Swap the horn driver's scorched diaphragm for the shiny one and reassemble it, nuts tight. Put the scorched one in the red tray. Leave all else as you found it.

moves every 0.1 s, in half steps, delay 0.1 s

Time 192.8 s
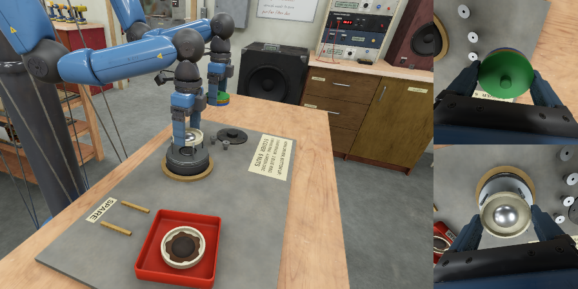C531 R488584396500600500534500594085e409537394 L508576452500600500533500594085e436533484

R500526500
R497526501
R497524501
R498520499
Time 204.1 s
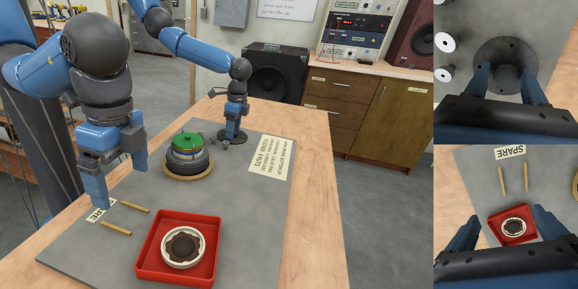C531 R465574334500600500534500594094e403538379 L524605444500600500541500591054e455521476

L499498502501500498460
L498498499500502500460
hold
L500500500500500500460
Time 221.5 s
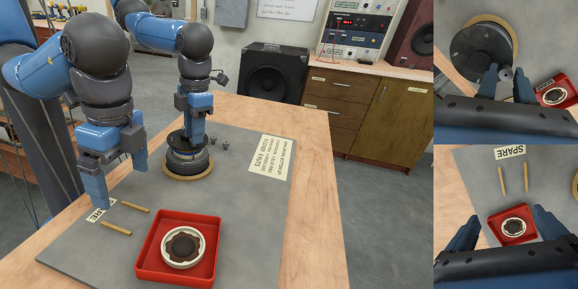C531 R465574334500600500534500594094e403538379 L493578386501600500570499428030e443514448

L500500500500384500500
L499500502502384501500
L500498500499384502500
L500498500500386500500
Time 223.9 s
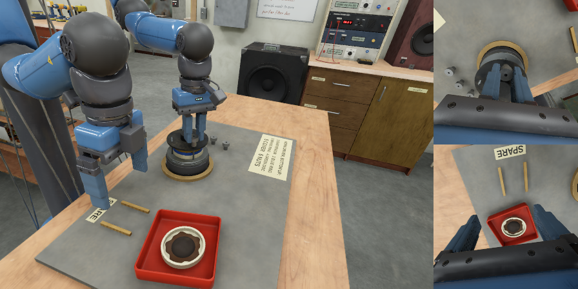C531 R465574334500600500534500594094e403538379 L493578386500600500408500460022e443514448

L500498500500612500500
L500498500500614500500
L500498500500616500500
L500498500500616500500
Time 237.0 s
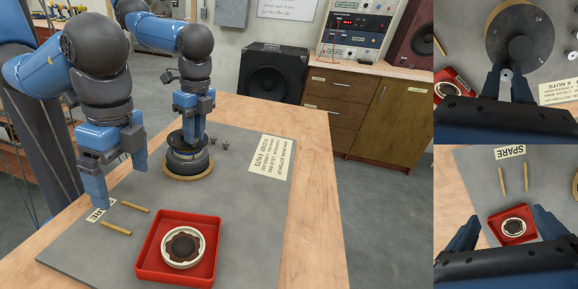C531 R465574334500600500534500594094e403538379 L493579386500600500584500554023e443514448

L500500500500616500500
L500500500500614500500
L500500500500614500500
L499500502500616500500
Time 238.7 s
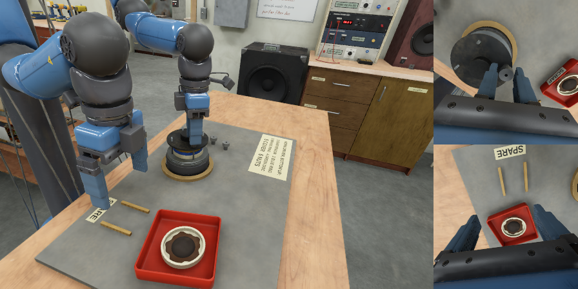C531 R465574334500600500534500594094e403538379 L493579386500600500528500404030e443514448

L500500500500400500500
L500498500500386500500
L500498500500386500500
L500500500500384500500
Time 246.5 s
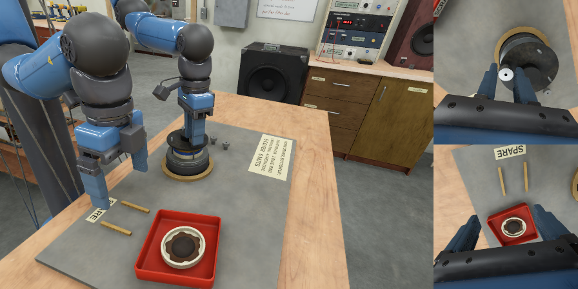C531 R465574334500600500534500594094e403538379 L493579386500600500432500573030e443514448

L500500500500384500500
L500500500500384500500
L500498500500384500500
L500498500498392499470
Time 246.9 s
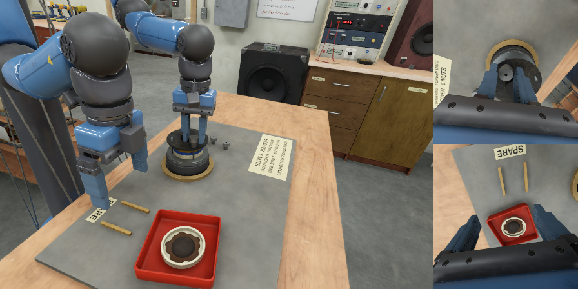C531 R465574334500600500534500594094e403538379 L493579386500600500400500493030e443513448

L500500500498434499500
L497500501500478500500
hold
L500500500
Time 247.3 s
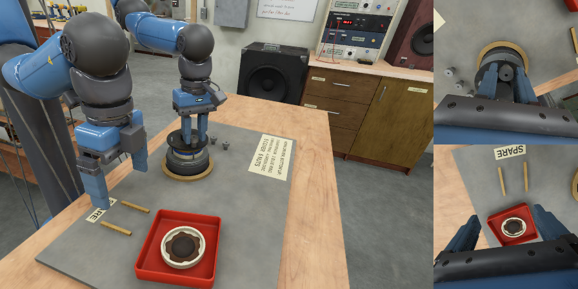C531 R465574334500600500534500594094e403538379 L493579386500600500411500453025e443514448

hold
L500500500500508500500
L500500500500546500500
L500500500500586500500
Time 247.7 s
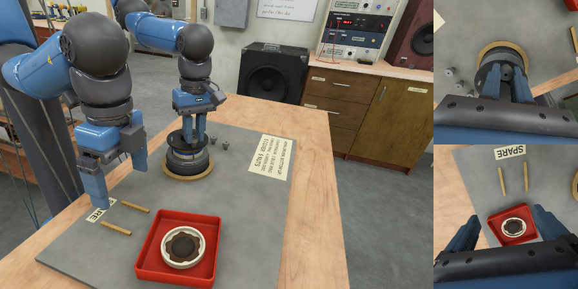C531 R465574334500600500534500594094e403538379 L493579386500600500408500460022e443514448

L500500500500604500500
L500500500500608500500
L500500500500608500500
L500500500500608500500
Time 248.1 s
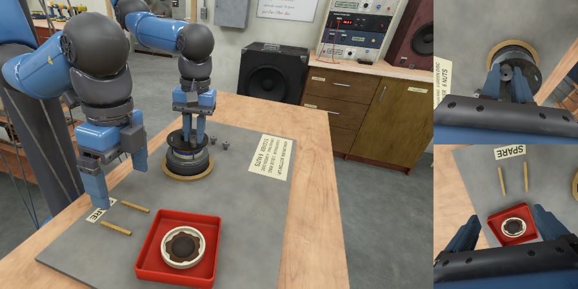C531 R465574334500600500534500594094e403538379 L493579386500600500407500538022e443514448

L500500500500608500500
L500500500500608500500
L500500500500608500500
L500500500500608500500
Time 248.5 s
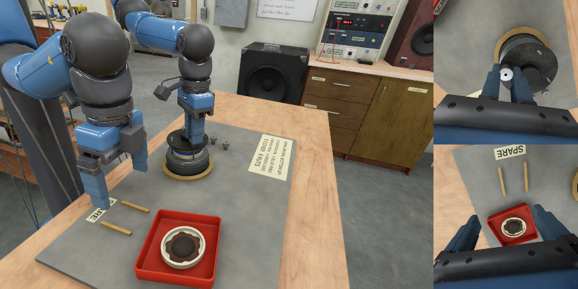C531 R465574334500600500534500594094e403538379 L493579386500600500465500594022e443514448

L499500502500608500500
L499500502500608500500
L499500502500608500500
L499500502500608500500
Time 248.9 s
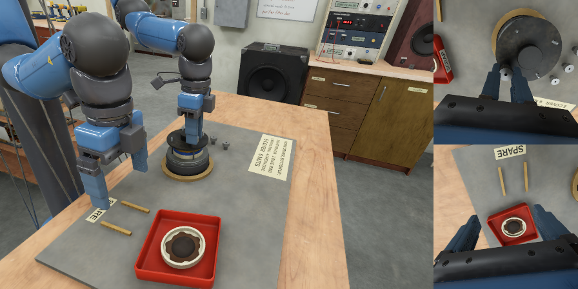C531 R465574334500600500534500594094e403538379 L493579386500600500546500589022e443514448

L499500502500610500500
L499500502500608500500
L499500502500608500500
L499500502500608500500
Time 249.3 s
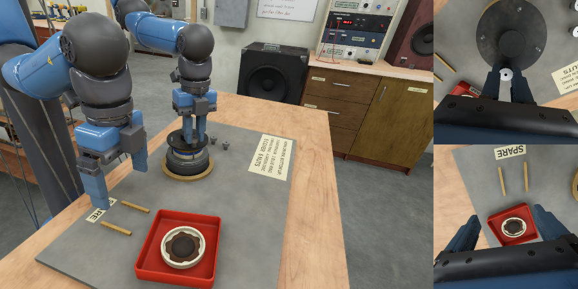C531 R465574334500600500534500594094e403538379 L493579386500600500597500525022e443514448

L499500502500608500500
L499500502500608500500
L499500502500608500500
L501500503500608500500
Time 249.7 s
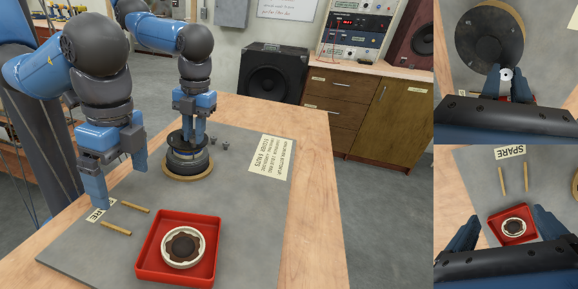C531 R465574334500600500534500594094e403538379 L493579386500600500584500445022e443514448

L501500503500606500500
L501500503500598500500
L502500501500562500500
L500500500500524500500
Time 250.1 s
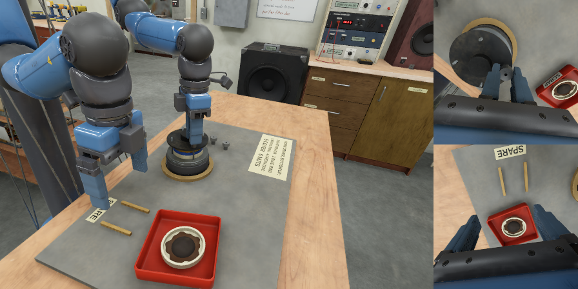C531 R465574334500600500534500594094e403538379 L493579386500600500525500403022e443514448

L502500501500508500500
hold
hold
hold
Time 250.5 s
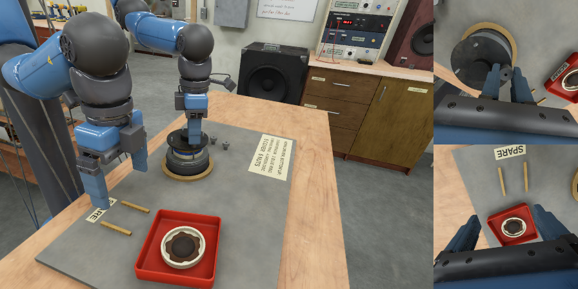C531 R465574334500600500534500594094e403538379 L493579386500600500519500402022e443514448

L502500501500500500512
hold
hold
hold
L500498500
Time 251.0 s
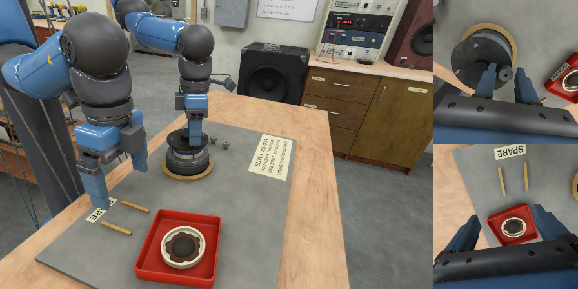C531 R465574334500600500533500594094e403538379 L493579386500600500519500402034e443514448

L498488499
L498478503500498500500
L499468518500484500500
L501466538500464500503
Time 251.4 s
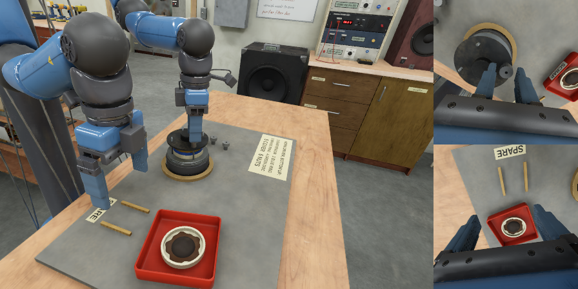C531 R465574334500600500534500594094e403538379 L493574389500600500528500404034e442515450

L503480564500438500500
L505494588500418500500
L505500600500408500500
L503502599502406501500
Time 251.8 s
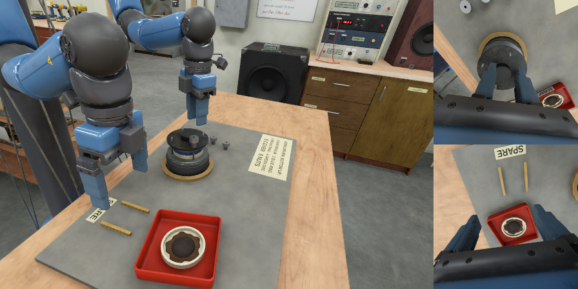C531 R465574334500600500534500594094e403538379 L494572405501600499573499432037e438525462

L503502599502408501500
L504506594500408500500
L503524587500406500500
L503542575502408501500
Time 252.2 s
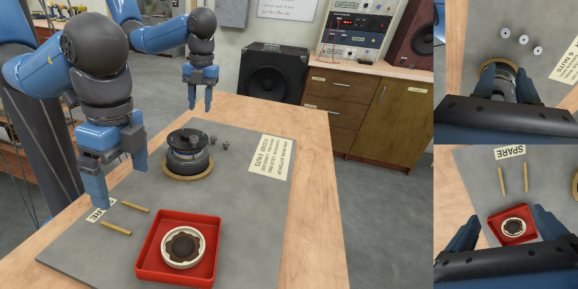C531 R465574334500600500534500594094e403538379 L494574426501600500600499498037e433532475

L502560552502408501500
L502574529500408500500
L501570510500408500500
L499558502500410500500
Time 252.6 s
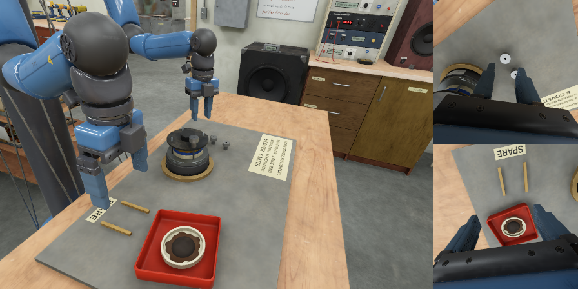C531 R465574334500600500534500594094e403538379 L495589434500600500577500564037e430535480

L498540499500426500500
L498524499500446500500
L500510500500468500500
hold
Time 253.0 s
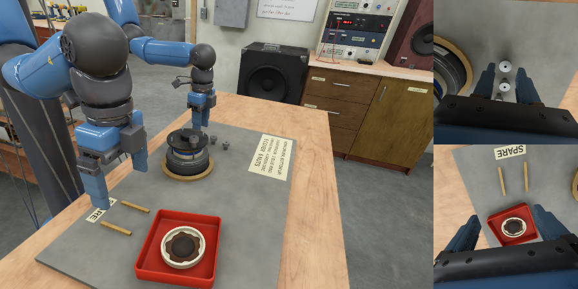C531 R465574334500600500534500594094e403538379 L495596434500600500543500590037e430535480

hold
hold
L500506500
L498514499
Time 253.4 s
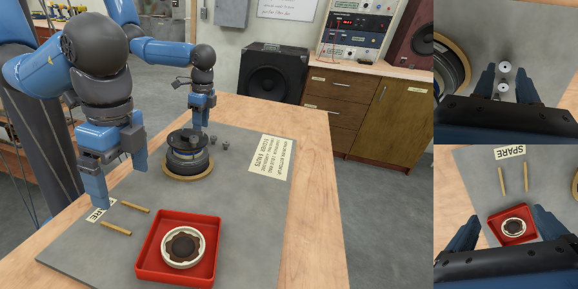C531 R465574334500600500534500594094e403538379 L495596434500600500543500590037e430535480

L498522499
L500528500
L500524500
L499514502
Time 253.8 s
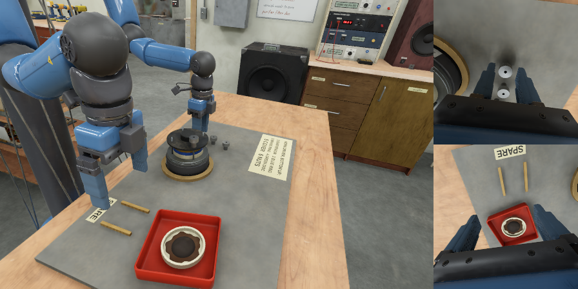C531 R465574334500600500534500594094e403538379 L495602434500600500543500590037e430535480

L499506502
L500502500
hold
L500498500499500497463
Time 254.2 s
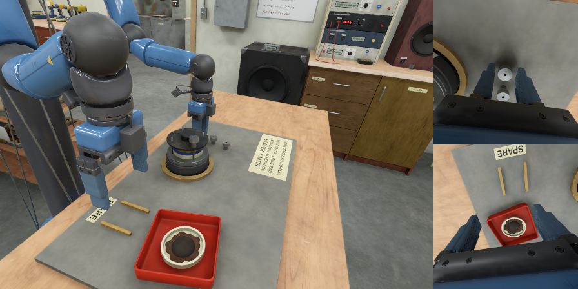C531 R465574334500600500534500594094e403538379 L495602434500600500543500590037e430535479

hold
L498500499500500500500
hold
L500500500
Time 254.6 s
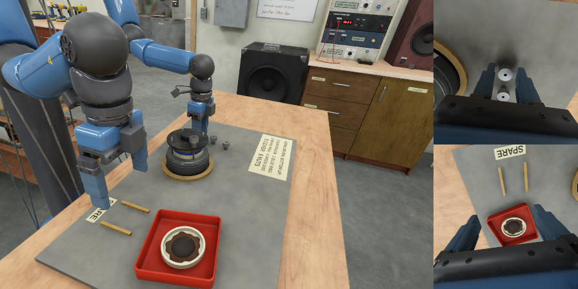C531 R465574334500600500534500594094e403538379 L495602434500600500543500590025e430535480

hold
hold
hold
L500488500
L500474500500498500500
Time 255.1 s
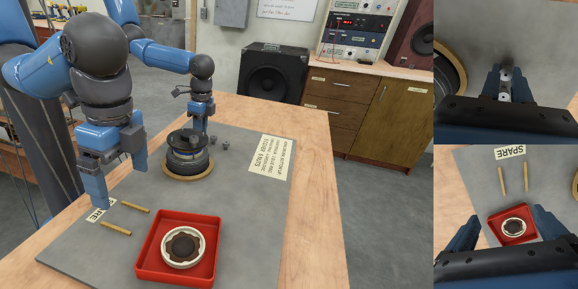C531 R465574334500600500534500594094e403538379 L495601434500600500543500590023e430535480

L499454502500496500500
L500434500500488500500
L499422495500456500500
L494416487500422500500
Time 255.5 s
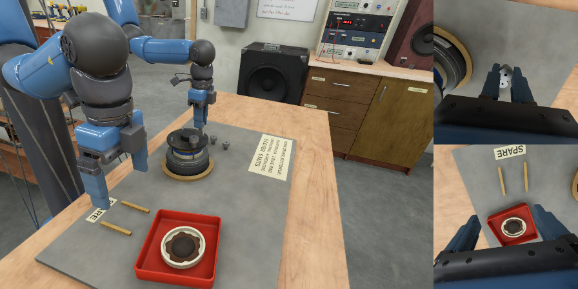C531 R465574334500600500534500594094e403538379 L495588433501600500527500596023e429535480

L487422470499404502500
L480434451499396502500
L472458436501396503500
L469478425500398500500
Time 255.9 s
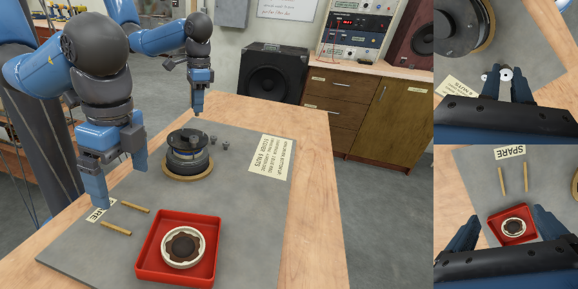C531 R465574334500600500534500594094e403538379 L490574423500600500453500588023e431533474

L469490422500398500500
L468496419499398502500
L468498419498400499500
L469500422498400499500
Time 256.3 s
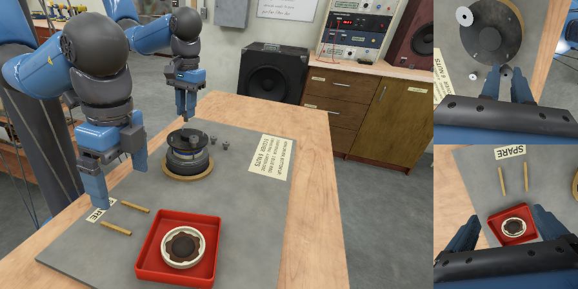C531 R465574334500600500534500594094e403538379 L483573405500600501405500530023e432529464

L471500430498400499500
L475500439498402499500
L484506459498430499500
L492512482499468502500
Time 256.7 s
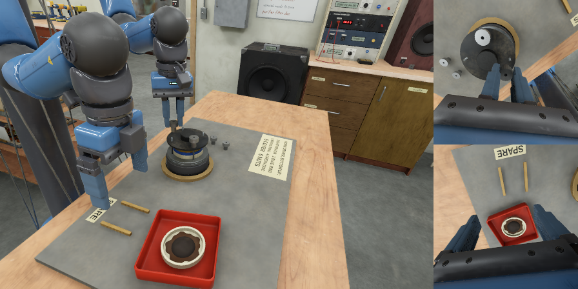C531 R465574334500600500534500594094e403538379 L478573392501600500407501464023e432525457

L498512496499490502500
hold
hold
hold
